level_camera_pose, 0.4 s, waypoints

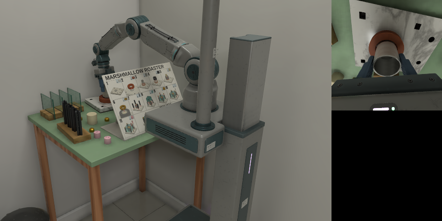R -325 520 1633, 12 99 -8, 60 0 80, 56. Base. Camera 617, 1 37 93, 100 -2 0
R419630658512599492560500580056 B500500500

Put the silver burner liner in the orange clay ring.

R419632658511599492561500579046
